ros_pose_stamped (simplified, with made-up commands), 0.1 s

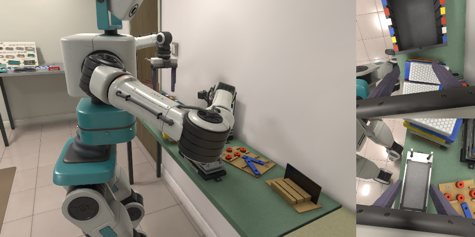R 372 -117 67, -9 36 -93, 97 24 -1, 79. L 300 334 177, 0 0 -100, 97 24 0, 91. Base. Camera 110 -856 500, 21 91 -37, 98 -21 2
right_pose: {position: {x: 0.3722, y: -0.1171, z: 0.0669}, orientation: {x: -0.606, y: -0.773, z: -0.114, w: 0.151}}
right_gripper: {position: 0.0790}
left_pose: {position: {x: 0.3004, y: 0.3345, z: 0.1765}, orientation: {x: -0.615, y: -0.789, z: 0.001, w: 0.001}}
left_gripper: {position: 0.0907}
base: {forward: 0.0000, left: 0.0000, turn_left: 0.000}

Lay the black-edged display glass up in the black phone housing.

right_pose: {position: {x: 0.3724, y: -0.1149, z: 0.0673}, orientation: {x: -0.609, y: -0.782, z: -0.077, w: 0.106}}
left_pose: {position: {x: 0.3004, y: 0.3346, z: 0.1763}, orientation: {x: -0.615, y: -0.789, z: 0.000, w: 0.001}}
